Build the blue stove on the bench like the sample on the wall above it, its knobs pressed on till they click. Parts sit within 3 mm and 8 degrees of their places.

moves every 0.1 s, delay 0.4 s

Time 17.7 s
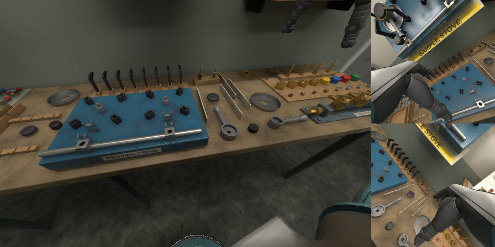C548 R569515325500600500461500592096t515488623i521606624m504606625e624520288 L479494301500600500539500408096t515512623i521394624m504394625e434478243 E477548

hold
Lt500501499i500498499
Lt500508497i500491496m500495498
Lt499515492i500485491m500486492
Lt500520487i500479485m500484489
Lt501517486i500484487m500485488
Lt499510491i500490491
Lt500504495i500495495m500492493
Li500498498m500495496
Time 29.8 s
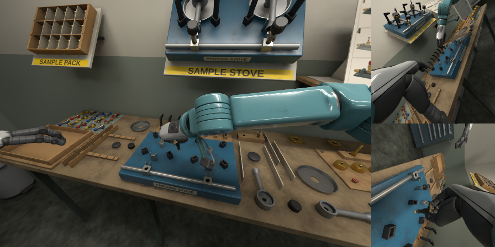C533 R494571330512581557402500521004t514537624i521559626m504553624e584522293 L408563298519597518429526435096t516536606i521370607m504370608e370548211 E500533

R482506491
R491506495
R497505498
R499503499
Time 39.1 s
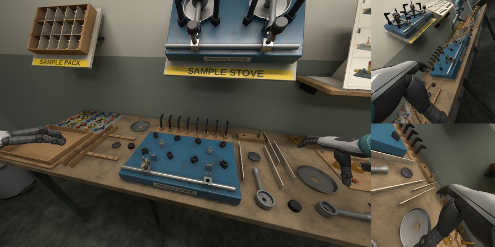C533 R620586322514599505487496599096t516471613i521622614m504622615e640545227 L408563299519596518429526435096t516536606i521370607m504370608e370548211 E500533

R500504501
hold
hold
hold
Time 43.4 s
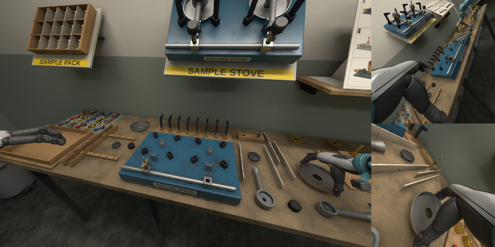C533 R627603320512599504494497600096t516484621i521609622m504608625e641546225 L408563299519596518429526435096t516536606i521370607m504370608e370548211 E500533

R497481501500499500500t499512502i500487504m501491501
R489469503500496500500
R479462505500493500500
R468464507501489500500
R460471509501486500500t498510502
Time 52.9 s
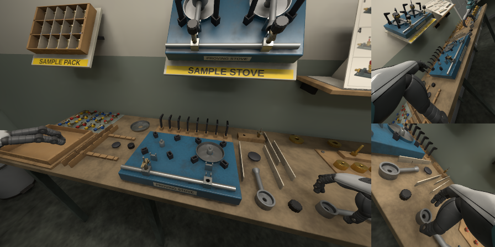C533 R610596294500600500491500600062t515508624i521585625m504585625e637549202 L408562298519596518429526435096t516536606i521370607m504370608e370548211 E500533

R501509500500502500500i500495500m500495500
R501512500t500504500i500495500m500495500
R500513500t500504500i500495500m500495500e500503501
R500512500t500504500i500495500m500495500
R500508500500501500500t500504500i500495500m500495500
R500505500t500504500i500495500m500495500
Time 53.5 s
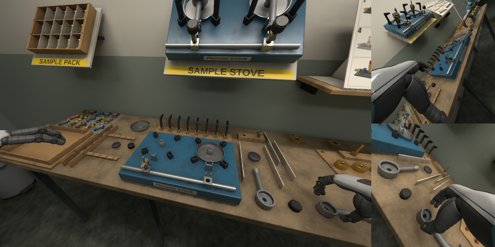C533 R610598294500600500492500600053t515513624i521581625m504581625e637549202 L408562298519596518429526435096t516536606i521370607m504370608e370548211 E500533

Rt500504500i500495500m500495500
Rt500504500i500495500m500495500
Rt500499500i500499500m500495500
Rt500501500i500498500m499500500
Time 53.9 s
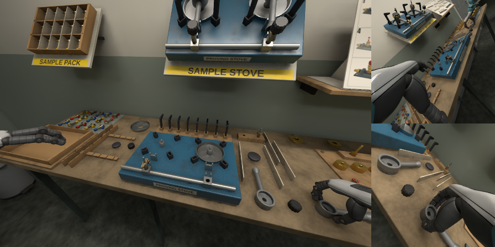C533 R611603295500600500494500600041t515518624i521574625m505574625e637549202 L408563298519596518429526435096t516536606i521370607m504370608e370548211 E500533

Rt501508499i500495499m500499499
Rt501516497i500491498m500497499
R500499500t501517496i500490497m500495498
R500496500t501517496i499488497m500494498
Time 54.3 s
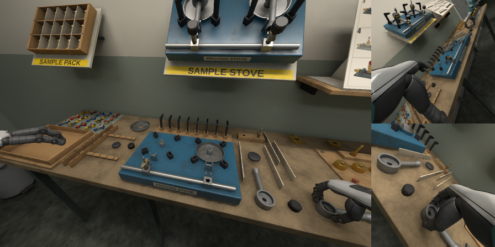C533 R610604295500600500494500600035t515520625i521571626m505569625e637549202 L408563298519596518429526435096t516536606i521370607m504370608e370548211 E500533

R501489500500501500500i499488497
R505476503500507500500
R509466506500514500500
R513467509500520500500t502519496i500487497m500494498
R517473510500524499500e505500516
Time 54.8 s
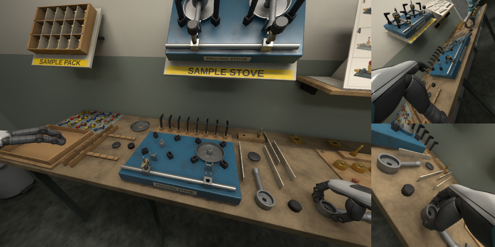C533 R611603294500600500494500600032t515522624i521570625m504569625e637549202 L408563298519596518429526435096t516536606i521370607m504370608e370548211 E500533

R519478511500525499500i499487497
R519481512500526499500
R520484512500526500500
R520486513500525500500
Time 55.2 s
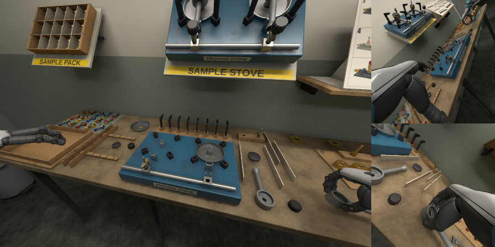C533 R614591297499600500513500599032t515522624i521569625m504568625e638548205 L408563298519596518429526435096t516536606i521370607m504370608e370548211 E500533

R521489513500525500500
R522491513500526499500
R522492512500526499500
R521493512500525500500
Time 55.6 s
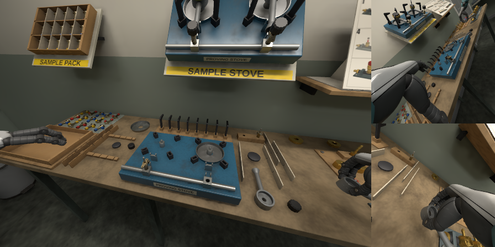C533 R623583302500600500550500587032t515522624i521569625m503568625e640547214 L408563299519596518429526435096t516536606i521370607m504370608e370548211 E500533

R520495512500525500500
R519495512500524499500
R514496509500518499500
R509498505500512500500
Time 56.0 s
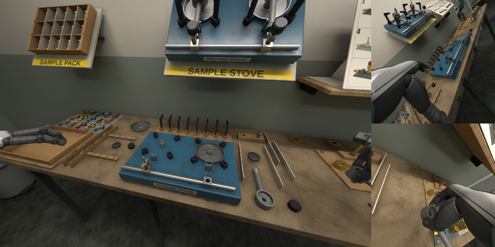C533 R632579308500600500579500561032t516522624i521569625m503568625e641544225 L408563299519596518429526435096t516536606i521370607m504370608e370548211 E500533

R505499502
R502500501499501499500t500518495m501494498
R500500500
R500500500500500500500
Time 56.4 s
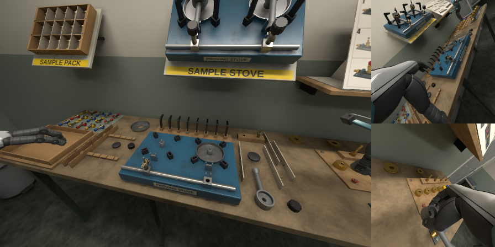C533 R640577312500600500595500531032t516522624i521569625m503568625e640542236 L408563299519596518429526435096t516536606i521370607m504370608e370548211 E500533

hold
R500499500 B501504499
B503510498
B504518496
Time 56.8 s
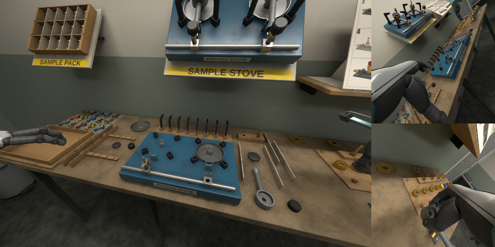C533 R641577313500600500596500527032t515522624i521569625m503569625e639542238 L408563299519596518429526435096t516536606i521370607m504370608e370548211 E500533

B506525495
B508531494
B510537492
B511544491
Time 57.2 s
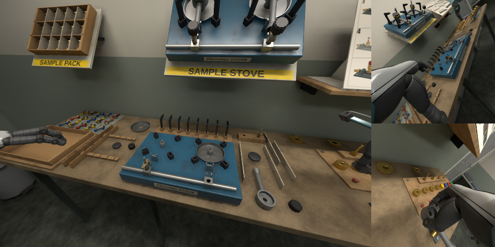C532 R641577313500600500596500527032t515522624i521569625m504569625e639542238 L408563299519596518429526435096t516536606i521370607m504370608e370548211 E500533

B513549490
B514553489
B515557488
B516561487
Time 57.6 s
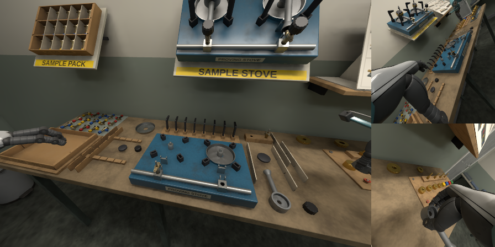C533 R641577313500600500596500527032t515522624i521569625m504569625e639542237 L408563299519596518429526435096t516536606i521370607m504370608e370548211 E500533

B517563486
B517565486
B517566486
B518567486
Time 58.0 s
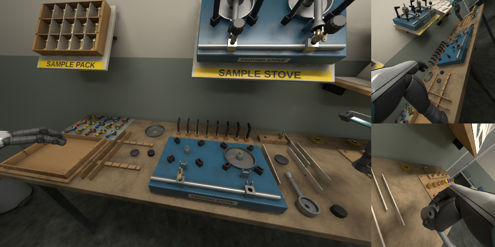C533 R641577313500600500596500527032t515522624i521569625m504569625e639542237 L408563299519597518429526435096t516536606i521370607m504370608e370548211 E500533

B518567486
B517565486
Rt502518496 B517563487
B516561487
